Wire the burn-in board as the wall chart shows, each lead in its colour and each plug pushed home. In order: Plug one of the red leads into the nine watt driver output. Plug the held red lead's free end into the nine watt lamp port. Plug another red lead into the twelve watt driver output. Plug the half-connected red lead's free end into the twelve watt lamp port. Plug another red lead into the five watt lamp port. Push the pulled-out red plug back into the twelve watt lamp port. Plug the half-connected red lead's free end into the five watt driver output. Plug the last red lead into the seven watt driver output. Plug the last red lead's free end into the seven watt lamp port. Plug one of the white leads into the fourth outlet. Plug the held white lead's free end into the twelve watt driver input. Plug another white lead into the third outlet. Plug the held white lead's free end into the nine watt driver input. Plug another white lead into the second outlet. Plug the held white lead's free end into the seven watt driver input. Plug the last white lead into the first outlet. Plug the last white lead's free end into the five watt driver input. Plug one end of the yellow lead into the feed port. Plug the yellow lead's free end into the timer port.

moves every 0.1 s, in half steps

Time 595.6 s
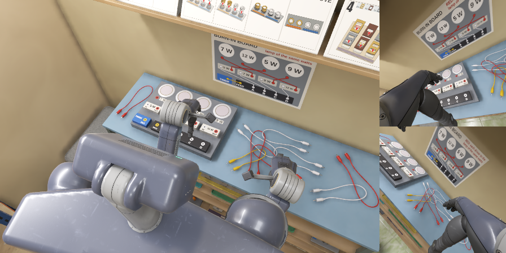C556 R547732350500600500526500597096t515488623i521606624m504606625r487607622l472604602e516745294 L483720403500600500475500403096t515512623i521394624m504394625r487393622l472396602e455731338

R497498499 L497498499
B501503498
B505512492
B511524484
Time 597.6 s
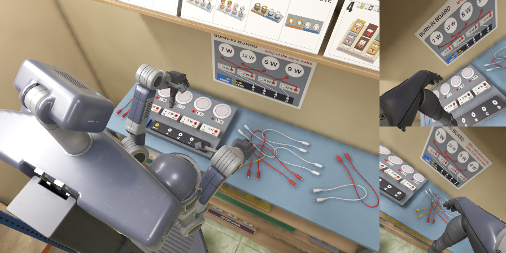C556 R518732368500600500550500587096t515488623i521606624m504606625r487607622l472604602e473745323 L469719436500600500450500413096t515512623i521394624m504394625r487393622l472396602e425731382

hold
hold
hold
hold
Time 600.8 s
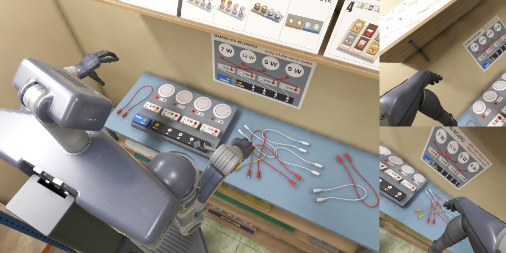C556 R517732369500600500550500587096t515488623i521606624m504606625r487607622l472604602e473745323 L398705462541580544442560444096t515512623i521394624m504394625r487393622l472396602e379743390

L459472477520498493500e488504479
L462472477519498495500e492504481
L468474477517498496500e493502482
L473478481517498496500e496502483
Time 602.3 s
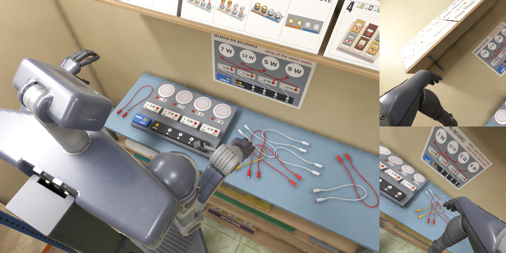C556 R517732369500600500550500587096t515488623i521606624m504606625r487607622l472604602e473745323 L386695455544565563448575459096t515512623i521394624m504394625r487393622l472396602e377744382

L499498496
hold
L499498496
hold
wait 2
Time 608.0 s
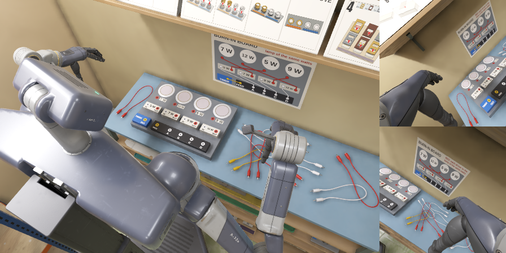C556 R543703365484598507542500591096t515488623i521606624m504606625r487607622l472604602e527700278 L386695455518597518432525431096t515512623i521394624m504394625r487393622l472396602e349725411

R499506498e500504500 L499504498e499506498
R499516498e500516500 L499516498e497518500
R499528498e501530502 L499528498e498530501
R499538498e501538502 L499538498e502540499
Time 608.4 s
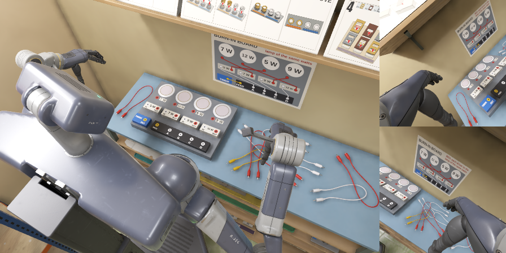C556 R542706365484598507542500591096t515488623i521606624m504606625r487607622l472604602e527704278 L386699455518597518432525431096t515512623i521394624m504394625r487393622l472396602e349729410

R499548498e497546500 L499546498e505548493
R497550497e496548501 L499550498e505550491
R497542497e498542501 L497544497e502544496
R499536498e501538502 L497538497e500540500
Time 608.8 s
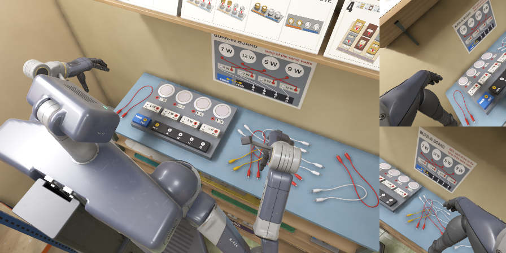C556 R542717365484598507542500591096t515488623i521606624m504606625r487607622l472604602e526714278 L386710455518597518432525431096t515512623i521394624m504394625r487393622l472396602e350740409

R499536498e501538502 L499536498e500538500
R499536498e501536502 L499536498e498536501
R499538498e503536500 L499538498e500538500
R499538498e501538502 L499538498e501540502
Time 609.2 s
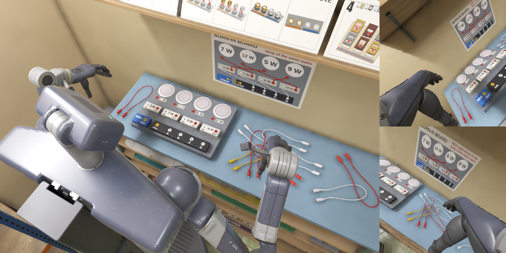C556 R542726366484598507542500591096t515488623i521606624m504606625r487607622l472604602e526723278 L386719455518597518432526431096t515512623i521394624m504394625r487393622l472396602e350748409

R499538498e501538502 L499538498e501540502
R499536498e501538502 L499536498e498538501
R499534498e503536500 L499534498e498536501
R499536498e501536502 L499536498e500538500
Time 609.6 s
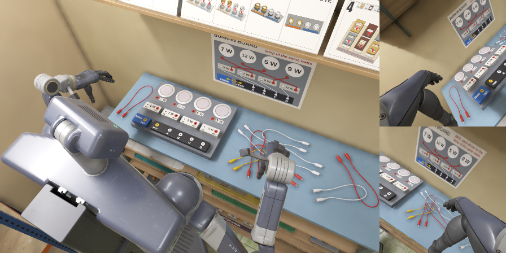C556 R542734366484598507542500591096t515488623i521606624m504606625r487607622l472604602e526731278 L386727455518597518432526431096t515512623i521394624m504394625r487393622l472396602e350757409

R499538498e500538500 L499538498e500538500
R499538498e500538500 L499538498e500540500
R499532498e503534500 L499532498e498536504
R497522497e508526501 L497522497e493526511
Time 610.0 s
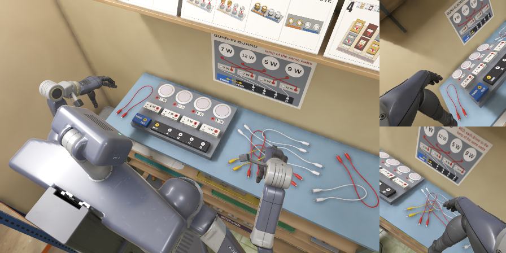C556 R542743366484598507542500591096t515488623i521606624m504606625r487607622l472604602e526740278 L386735455518597518432526431096t515512623i521394624m504394625r487393622l472396602e349765409

R499510498e507514502 L497510497e495514509
hold
hold
L499502498
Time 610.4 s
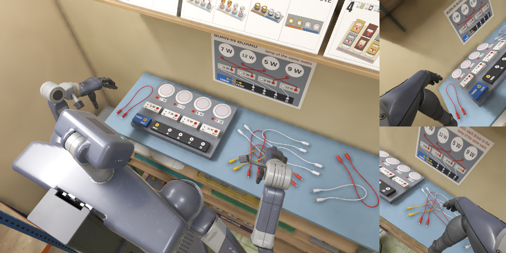C556 R543744366484598507542500591096t515488623i521606624m504606625r487607622l472604602e527741278 L386737455518597518432526431096t515512623i521394624m504394625r487393622l472396602e349767411

hold
hold
E508493
E524479
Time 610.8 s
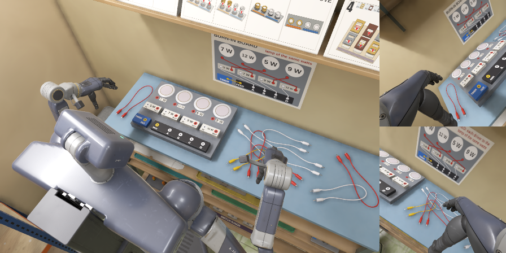C556 R543744366484598507542500591096t515488623i521606624m504606625r487607622l472604602e527741278 L386737455518597518432526431096t515512623i521394624m504394625r487393622l472396602e349767411

E535469
E531473
hold
hold
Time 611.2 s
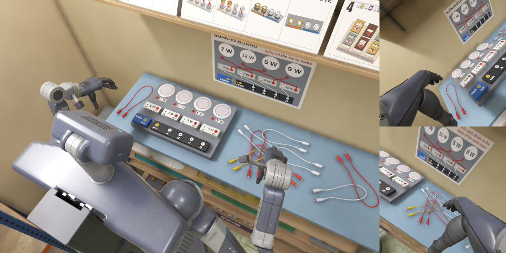C556 R543744366484598507542500591096t515488623i521606624m504606625r487607622l472604602e527741278 L386737455518597518432526431096t515512623i521394624m504394625r487393622l472396602e349767411

hold
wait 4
Lm500503500
Li498500500m500520498r500513502l500503502
Li496500500m500547483r500540494l502524507
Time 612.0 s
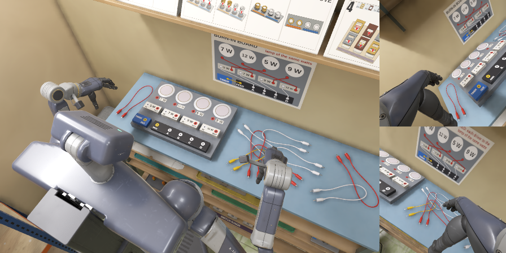C556 R543744366484598507542500591096t515488623i521606624m504606625r487607622l472604602e527741278 L386737455518597518432526431096t515512623i520394624m504408624r487402623l472398604e349767411

Li495500500m502555459r502561468l506556494
Lm502538455r503550450l507560465
Li498500500m502515468r502524457l504537454
Lr501505479l501508468
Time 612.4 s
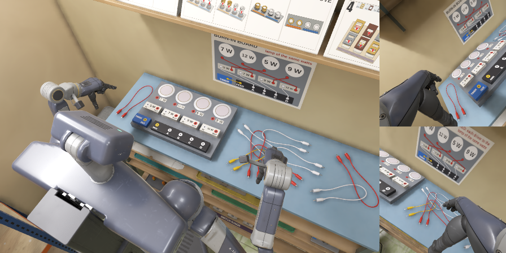C556 R543744366484598507542500591096t515488623i521606624m504606625r487607622l472604602e527741278 L386737455518597518432526431071t515512623i516395624m506456577r490461573l478463568e349767411

Ll500499486
Lm500500499r500499495l501499494
hold
Ri501500500r500487501l500497502 Lr500500498
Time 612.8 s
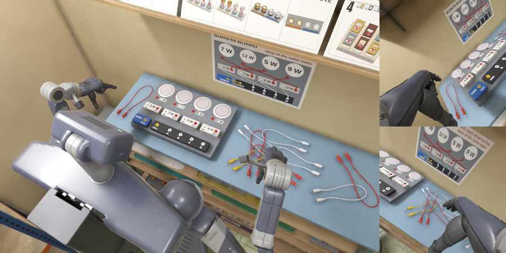C556 R543744366484598507542500591096t515488623i521606624m504606625r487606622l472604602e527741278 L386737455518597518432526431072t515512623i515394624m506457575r490460567l479461559e349767411

Ri502500500m501500500r500460494l502476507 Lr500500499
Ri502500500m502500500r502439468l506444494
Rr503450451l507440465
Rr502476457l504463454
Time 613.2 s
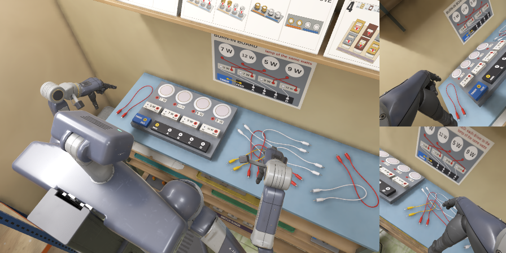C556 R543744366484598507542500591096t515488623i523606624m506606625r490541582l478540584e527741278 L386737455518597518432526431072t515512623i515394624m506457574r490460567l479461559e349767411

Rr501495479l501492468
Rl500501486
Rt500501501i501497501m500498500r500501495l501501494
R490500504500498500500t500510501i500487501m500490500 L500506507500504500500e494500494
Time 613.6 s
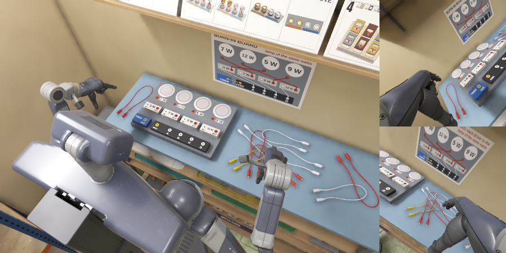C556 R543744366484598507542500591096t515488623i523605624m506606625r490539570l479539561e527741278 L386737455518597518432526431072t515512623i515394624m506457574r490460567l479461559e349767411

R479504515499494503500t500512501i500486501m500488500 L503516520498510501500e486500490
R460508534500488504500t500515501i500489500m500488500 L510536543496518505500e480496487
R439512554500482507500t500513500i500490500m500488500r500500499 L516556568494528509500t500498500i500501500e471486492
R424516568501478509500t500513500i500489500m500488500 L520574589493538511500t500490502i500509502e481480512
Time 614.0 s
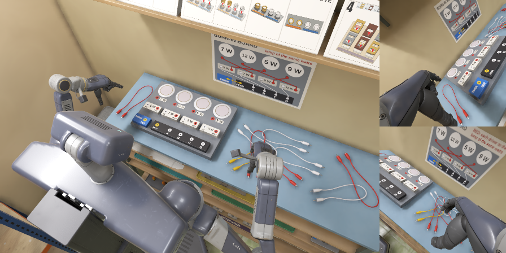C556 R532747375479598505532502595065t515507624i523586626m506588625r490540566l479539559e531742283 L389747467516598511420519444069t515511623i515396624m506457574r490460567l479461559e344765409

R414518574502476511500t500513500i500489500m500488500 L524588603493544511500t500487501i500512501e503474538
R414518574500476512500t500512500i500489500m501488500 L527592608494546513500t500487499i500515496e516466556
R418518572500476512500t500510500i500488500m501488500 L526588604497544514500t500489494i500512492
R418518572502476511500t500509500i500489500m500488500 L526584595500540514500t500489487i501514483
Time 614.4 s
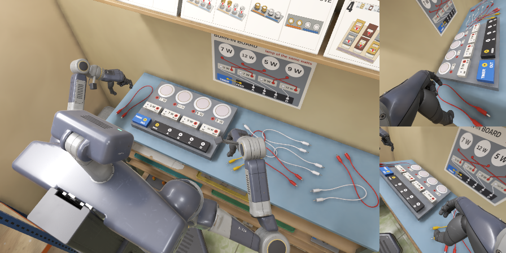C556 R513751392470595500513504599036t515521624i523571626m507573625r490540566l479539559e538742299 L394767490507600501404507473042t515493621i516415619m506457574r490460567l479461559e347758420

R416520573502476511500t500508500i500494500m500495500e520504586 L522584585501536513500t501489484i501511486
R413520575502476511500t500503500i500497500m500495500e516500591 L517574565502530511500t501489488i501510492
R412518578502476511500t500499500i500498500m500499500e507504599 L511558540501520506500t501487494i501510498
R412518578502474511500t500504499i500496499m500496499r500500499e498506603 L508536521502510503500i501511500
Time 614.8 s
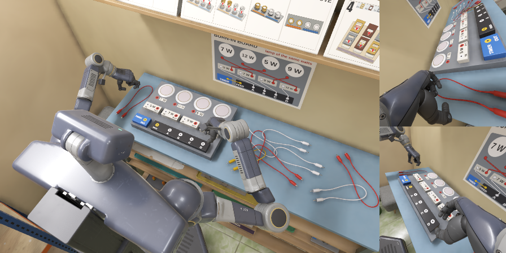C556 R493755410463593494493504600027t515525624i523566626m506567625r490540566l479539559e541743320 L397783503501600499400501492020t517478607i517430608m506457574r490460567l479461559e354749432

R411520576500474512500t500502500i500499500m500499500r500501500e490506602 L504516507t501490499i500505500
R414520577501476513500t500505499i500498499m500498499r500500499e482506600 Lt501496500i500500499
R415518579503476512500t500500501i500502500m500501500r500500501e472504600 Lt500500499i501505498m500500499r500500498l500500499
R417518575504476510500t500499500r500500501e465502595 Lt499503500i500503500m500499500r500500499l500500501
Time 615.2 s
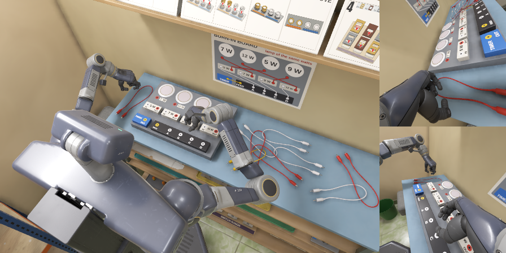C556 R473760427457589485473503596022t515528624i523565625m506566625r490540566l479539559e537743343 L397784503500600500400500493012t517473606i518435607m506457574r490460566l479461559e355749432

R423518569502478511500r500500501e459504586 Lt500499500i500502501l500500501
R438514555501484509500r500500499e465500569 Lt501497500
R461508536503490505500r500500499 Lt501492497i501507497m500500499r500499499l500500499
R483502518504494502500 Lt500498500i500501500m500501500r500499500l501500500
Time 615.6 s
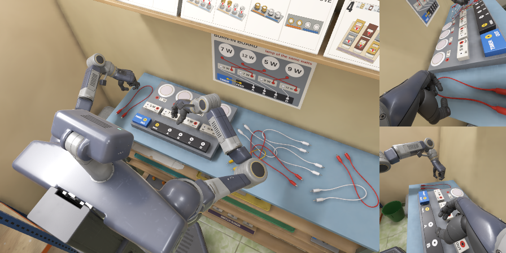C556 R460763438455587480461501592024t515527624i523566625m506567625r490540566l479539559e530743358 L397784503500600500400500493006t518469605i518439606m506456574r490460565l479461559e355749432

R496498505 Li500499501r500500501
R502498499 Lm500500501r500500501
hold
hold
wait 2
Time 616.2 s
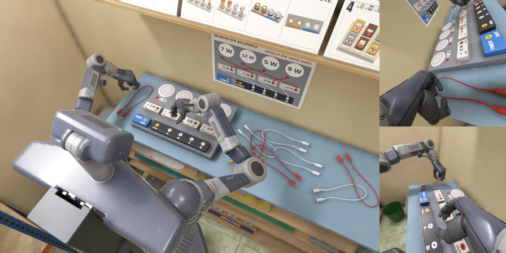C556 R460763439455587481461500592024t515527624i523566625m506567625r490540566l479539559e529743359 L397784503500600500400500493009t517470606i518436608m506457575r490460566l479461560e355749432

R504500495
hold
hold
hold
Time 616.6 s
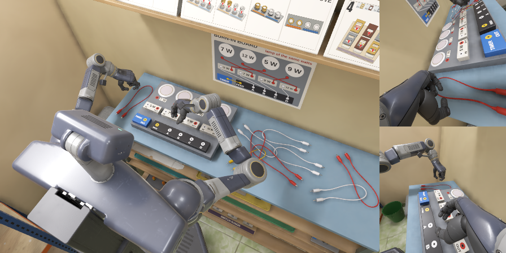C556 R461763438454587481461500592024t515527624i523566625m506567625r490540566l479539559e529743359 L397784503500600500400500493009t517470606i518436608m506457575r490460566l479461560e355749432

L501512497
L501530497
L501550494
L501560494
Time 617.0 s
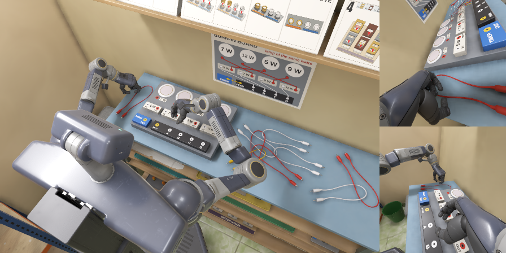C556 R461763438455587481461500592024t515527624i523566625m506567625r490540566l479539559e529743359 L397793503500600500400500493009t517470606i518436608m506457575r490460566l479461560e356751431

L500548496
L498530497
R501498497 L501514497
L501502497
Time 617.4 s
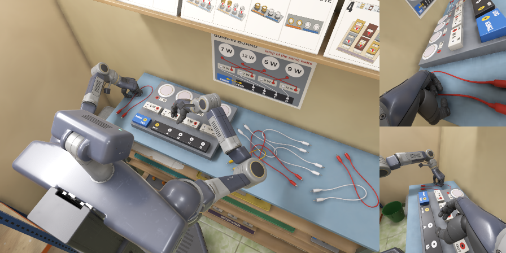C556 R461763438455587481461500592024t515527624i523566625m506567625r490540566l479539559e529743359 L397799503500600500400500493009t517470606i518437608m506457575r490460566l479461560e358754430

hold
Lt500496500i500504500
Lt500495500i500505500
L501502497
Li500505500
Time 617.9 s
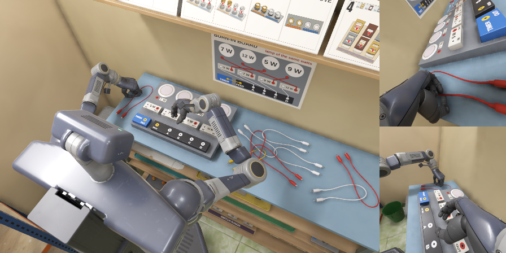C556 R461763438454587481461500592024t515527624i523566625m506567625r490540566l479539559e529743359 L397799503500600500400500493002t517466606i518440607m506457575r490460566l479461560e358754430

Lt500498500
Li500504501
Lt500498500i500504501
L498502497t500497500i500504500
Lt500497500i500505500
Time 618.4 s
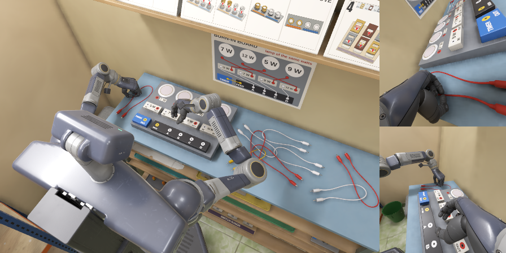C556 R461763438454587481461500592024t515527624i523566625m506567625r490540566l479539559e529743359 L398799503501600500400501493000t517463607i519446608m506457574r490460566l479461560e358754430

Lt500497500i500503500
Lt500496500i500504500
Lt500495499i501504499
Lt500495499i501505499
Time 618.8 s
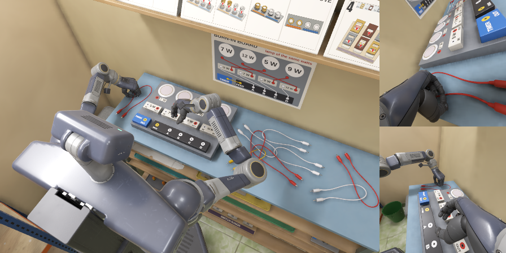C556 R461763438454587481461500592024t515527624i523566625m506567625r490540566l479539559e529743359 L398798503501600500400501493000t517461607i519447608m506457574r490460566l479461560e358754430

Lt500497498i500503498m500500499
Lt501495497i501505497m500500497r500500498l500500498
L498502497t501492495i502508495r500500497l500500497
L498488497m500500497r500500497
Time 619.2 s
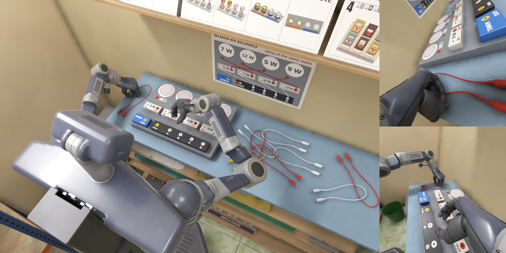C556 R461763438454587481461500592024t515527624i523566625m506567625r490540566l479539559e529743359 L397798503500600500400500493000t518461607i521448608m506456572r490460564l479461558e358754430

L501470497m500500497r500500497l501500497
L502438499m500500497r500500497
L501408497501500497500i496506496m500500497r500500497l501500498e485470514
L497386492499498491500m500500497r500500497l500500498e480466513
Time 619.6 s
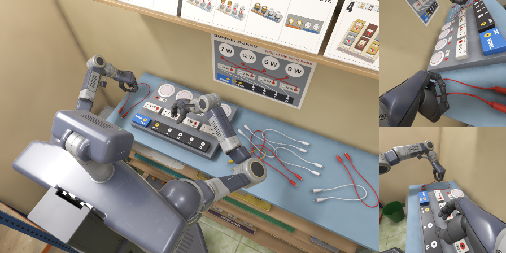C556 R461763438454587481461500592024t515527624i523566625m506567625r490540566l479539559e529743359 L397783503502600500400502493000t519461607i521448608m506456568r490460560l480461555e355750431

L492372486500496486500m500500497l500500498e479470508
L483368473502492477500m500500497r500499497l500500498e472484496
L473368456503490470500m500500497l500499498e465498482
L460370435505490462500m500499498e463514467
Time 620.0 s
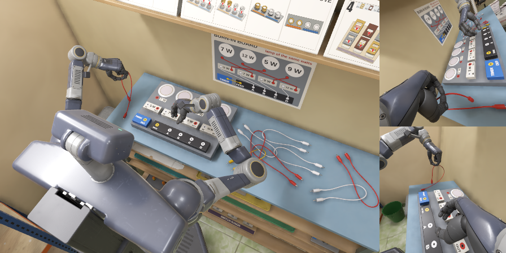C556 R461763438454587481461500592024t515527624i523566625m506567625r490540566l479539559e529743359 L393753496521598504403521487000t517461607i519448608m506456564r490459557l479460552e349747430

L451370417505488455500m500499498r499499499e465526458
L444372405507488454500m500499499l500499499e464528454
L442372402508488455500r500499499e455516450
L450372411506490464500r500499499l500499499e456496464
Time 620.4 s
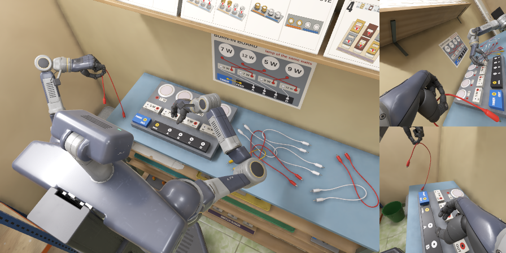C556 R460763438454587481461500592024t515527624i523566625m506567625r490540566l479539559e529743359 L382724476551585513417553480000t518461607i519448608m506455563r490458556l478459551e339752419

L463370424505492471500r500499499e468478487
L485368441503496479500r500499499e475460509
L504370453502498485500e477440524
L525376464e483430529
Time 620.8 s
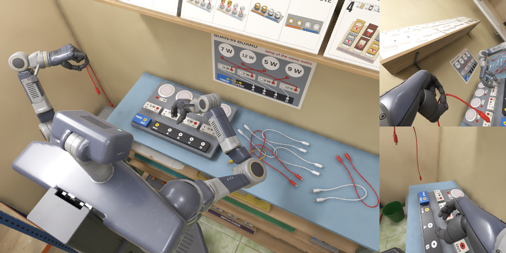C556 R461763438454587481461500592024t515527624i523566625m506567625r490540566l479539559e529743359 L380695464562577518426564479000t517461607i519448608m506455563r490457556l478459551e333743419

L541386468e491422534
L556410465499502498500e504438533
L567440461500506500500e512462528
L578468454502510499500e515482521
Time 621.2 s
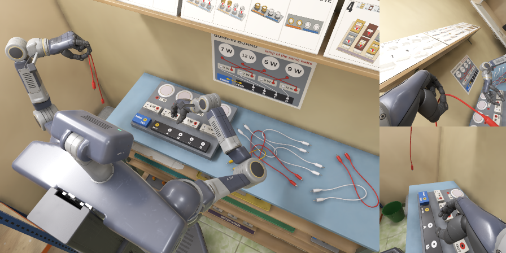C556 R461763438454587481461500592024t515527624i523566625m506567625r490540566l479539559e529743359 L393678456562577516425564482000t518461607i519448608m506455563r490457556l478459551e332729426

L587488451501514497500e526496524
L597496445499520498500e534500528
L603500439500522500500e541498531
L602500437500524500500e557500540
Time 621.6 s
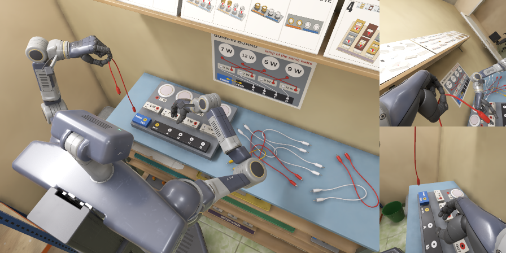C556 R461763438455587481461500592024t515527624i523566625m506567625r490540566l479539559e529743359 L412678446564577507424564491000t518461607i519448608m506455563r490457556l478459551e339728432

L598498437499526498500e566498542
L587498444501526497500e555494532
L577498450502524499500
L564498456500518500500
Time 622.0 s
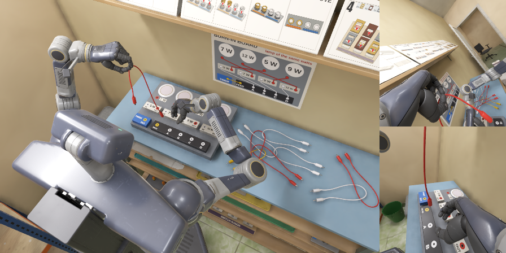C556 R461763438455587481461500592024t515527624i523566625m506567625r490540566l479539559e529743359 L434677432564577494424564507000t518461607i519448608m506455563r490457556l478459551e352726440

L555498459500514500500
L543500466500510500500
L533500473499506498500
L521498480
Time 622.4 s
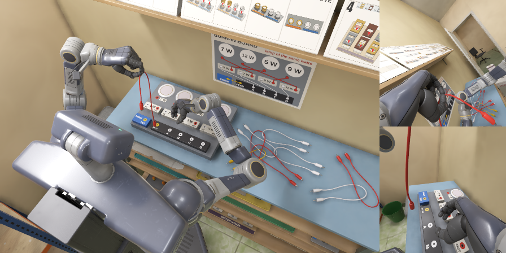C556 R461763438454587481461500592024t515527624i523566625m506567625r490540566l479539559e529743359 L443678425563577489424564512000t518461607i519448608m506455563r490457556l478459551e359725443

L510498486
L505500492
hold
hold
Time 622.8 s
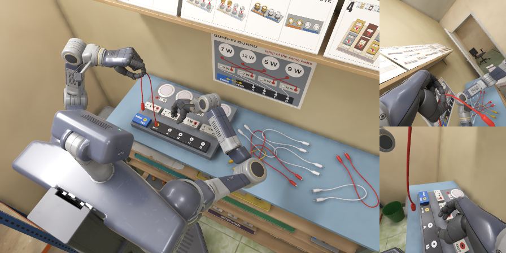C556 R461763438454587481461500592024t515527624i523566625m506567625r490540566l479539559e529743359 L444678424563577489424564512000t518461607i519448608m506455563r490457556l478459551e360724443

L499498498
hold
hold
hold
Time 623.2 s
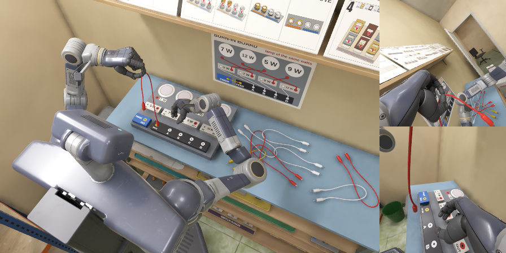C556 R461763438454587481461500592024t515527624i523566625m506567625r490540566l479539559e529743359 L444677424564576489425564512000t518461607i519448608m506455563r490457556l478459551e360724443

hold
hold
hold
hold
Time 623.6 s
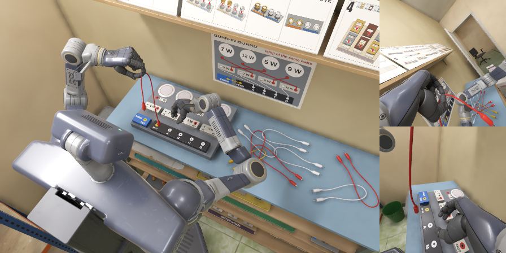C556 R461763438454587481461500592024t515527624i523566625m506567625r490540566l479539559e529743359 L444677424564576489425564512000t518461607i519448608m506455563r490457556l478459551e359724443

hold
hold
hold
hold
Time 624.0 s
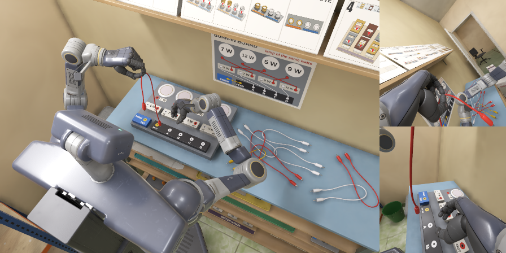C556 R461763438454587481461500592024t515527624i523566625m506567625r490540566l479539559e529743359 L444677424564576489425564512000t518461607i519448608m506455563r490457556l478459551e359724443

hold
hold
hold
hold
